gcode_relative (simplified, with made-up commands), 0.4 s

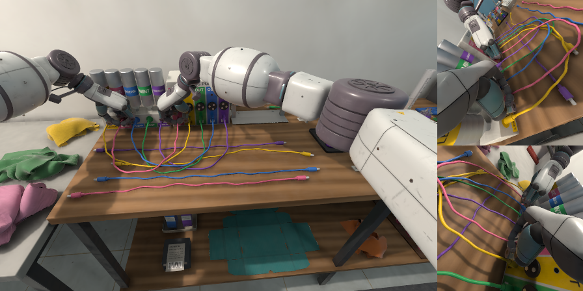R 941 100 838, 26 -11 -96, 10 99 -9, 0, tips 25 47 134, 28 64 136, 9 56 79. L 947 313 838, 21 4 -98, -6 100 2, 0, tips 27 -48 134, 27 -68 137, 9 -54 87. Base. Head -5 38. Camera 257 -7 1250, 79 -6 -61, -8 -100 0

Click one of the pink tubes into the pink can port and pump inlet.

T1 G91 G1 X-8.8 Y2.0 Z0.0 A0.0 B0.0 C0.0 S0.1
T1 M100 (thumb) -3.0 -18.2 7.7
T1 M100 (index) -4.0 19.6 9.1
T1 M100 (middle) 0.0 0.0 6.9
T2 G91 G1 X-8.0 Y-0.3 Z0.8
T2 M100 (thumb) -1.2 10.0 1.9
T2 M100 (index) -1.0 -9.8 2.7
T2 M100 (middle) 0.0 0.0 4.0
M100 (base) 0.6 0.0 0.0
